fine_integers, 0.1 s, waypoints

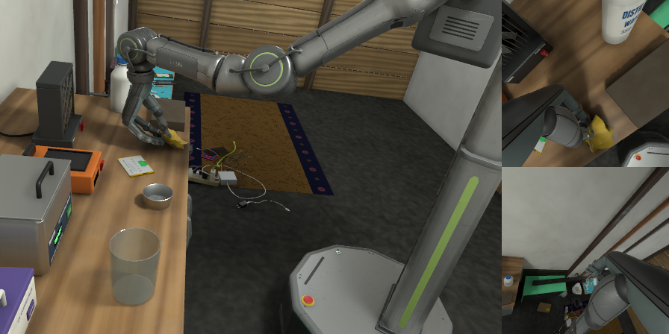R 674 -22 1725, 0 0 -100, 100 0 0, 114, tips 18 -13 147, 25 124 148, 5 125 149, -15 125 145, -33 123 122. L 634 448 825, -58 -38 -73, -61 -39 69, 0, tips 18 -45 149, 24 -62 150, 5 -61 151, -15 -58 145, -32 -60 130. Camera -11 1275 1365, 36 -79 -50, -85 -49 17
67392,-2178,172512,22222,22199,-43,11420,1774,-1269,14697,2509,12411,14842,470,12466,14913,-1493,12511,14472,-3344,12297,12238,63411,44768,82539,21369,-11660,-4599,0,1753,-4485,14898,2448,-6155,14994,495,-6055,15072,-1483,-5753,14499,-3243,-6004,13023

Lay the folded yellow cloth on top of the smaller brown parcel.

67428,-2222,172492,22229,22207,-25,11420,1774,-1264,14699,2510,12407,14843,469,12464,14914,-1494,12507,14473,-3344,12294,12240,64783,45649,82523,21473,-11693,-4572,81,2077,-7709,13542,2340,-4577,14277,570,-4985,14516,-1483,-5747,14500,-3246,-6055,13019
